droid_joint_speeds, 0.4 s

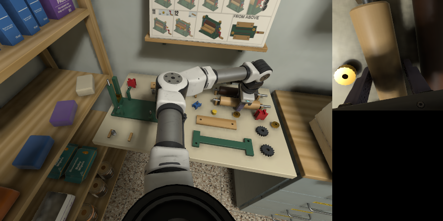R joints -16 88 95 77 100 79 -152, 838 -232 20, 17 0 -99, 99 0 17, 52. Torso joints 677. Base. Head 10 50. Camera 246 14 604, 64 12 -76, 18 -98 0

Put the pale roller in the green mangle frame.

[-0.01, 0.03, -0.02, 0.01, -0.02, 0.03, 0.00, 0.69, 0.000, 0.000, 0.000, 0.000, 0.00, 0.00]
